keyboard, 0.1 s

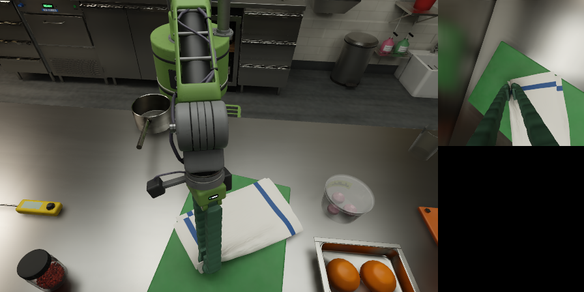R -11 560 206, 4 96 -27, -44 26 86, 3. Camera 611, 1 71 70, 100 -2 0

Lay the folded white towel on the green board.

> r9 w4 z39
